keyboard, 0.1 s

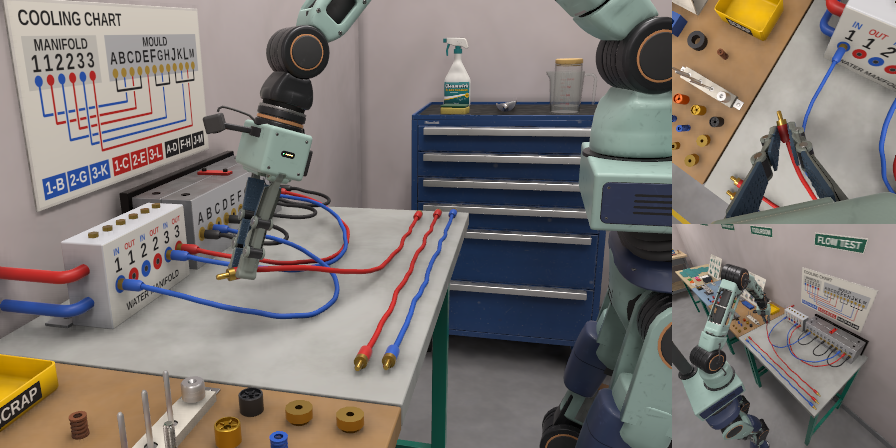R -130 284 823, -29 95 -16, -48 0 88, 16. Base. Camera 398, -1 28 96, 100 3 0

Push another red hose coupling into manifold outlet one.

> a17 w11 e6 x7
